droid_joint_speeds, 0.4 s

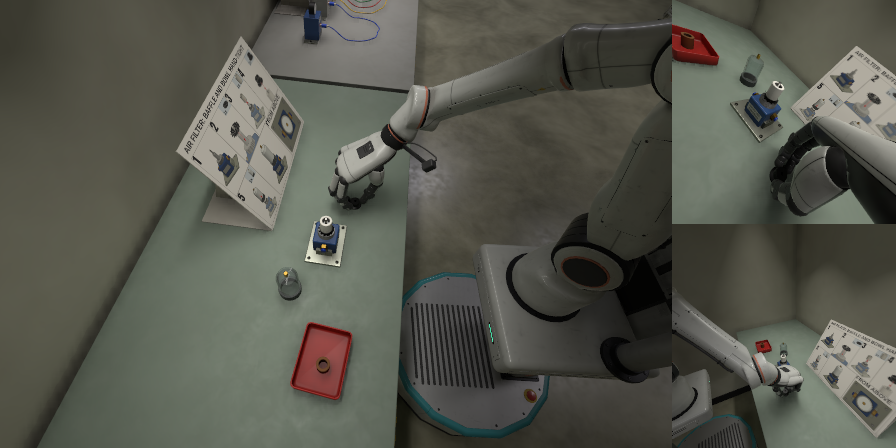R joints 41 10 124 44 44 -110, 504 -217 21, 0 1 -100, 96 26 0, 20, tips 22 48 175, 33 89 177, 9 90 178, -14 59 81, -31 59 73. Torso joints 486. Base. Camera 543 300 722, 2 -53 -85, -100 -5 1

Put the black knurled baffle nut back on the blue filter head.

[-0.02, -0.08, -0.18, -0.39, 0.40, -0.03, 0.96, 0.000, 0.003, -0.001, 0.001, -0.002, 0.002, 0.000, -0.002, 0.002, 0.001, 0.002, -0.003, 0.000, 0.000, 0.000, 0.000, 0.000, 0.000, 0.000]
